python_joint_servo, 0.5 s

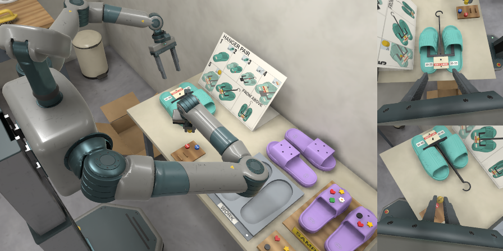R joints 70 28 -86 121 -122 79 43, 527 -8 106, 23 26 -94, 75 -66 0, 21. L joints 86 54 -101 84 -69 63 -61, 661 326 128, 4 -40 -91, -99 -10 0, 79. Torso joints 757. Base. Camera -15 -706 1187, 39 51 -77, 80 -60 1
right.servo_j([1.218, 0.493, -1.508, 2.103, -2.136, 1.372, 0.753])
right.gripper.move(0.021)
left.servo_j([1.509, 0.939, -1.761, 1.466, -1.211, 1.100, -1.066])
left.gripper.move(0.079)
torso.move(0.757)
base.move(0.000, 0.000, 0.000)

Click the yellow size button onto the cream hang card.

right.servo_j([1.257, 0.191, -1.501, 1.734, -2.106, 1.349, 0.690])
right.gripper.move(0.011)
left.servo_j([1.526, 0.991, -1.757, 1.456, -1.201, 1.110, -1.042])
